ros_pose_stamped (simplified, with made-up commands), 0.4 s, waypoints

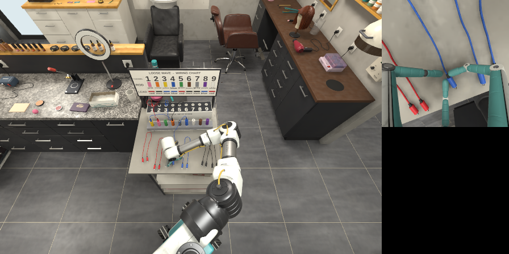R 447 -245 863, 1 -1 -100, -99 16 -1, 15, tips 0 -13 168, 13 7 167, -12 7 168. Base. Head -42 57. Camera 27 -56 2044, 40 -35 -85, -66 -75 0
pose: {position: {x: 0.4473, y: -0.2451, z: 0.8632}, orientation: {x: -0.649, y: 0.761, z: -0.004, w: 0.001}}
gripper: {position: 0.0151}
thumb: {thumb_x: 0.0000, thumb_y: -0.0134, thumb_z: 0.1676}
index: {index_x: 0.0127, index_y: 0.0069, index_z: 0.1675}
middle: {middle_x: -0.0121, middle_y: 0.0073, middle_z: 0.1675}
base: {forward: 0.0000, left: 0.0000, turn_left: 0.000}
head: {pan: -0.725, tilt: 1.003}

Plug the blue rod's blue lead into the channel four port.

pose: {position: {x: 0.4460, y: -0.2444, z: 0.8587}, orientation: {x: -0.650, y: 0.760, z: 0.000, w: 0.001}}
gripper: {position: 0.0060}
thumb: {thumb_x: 0.0000, thumb_y: -0.0051, thumb_z: 0.1675}
index: {index_x: 0.0108, index_y: 0.0070, index_z: 0.1677}
middle: {middle_x: -0.0105, middle_y: 0.0064, middle_z: 0.1678}
base: {forward: 0.0000, left: -0.0001, turn_left: 0.000}
head: {pan: -0.723, tilt: 1.003}
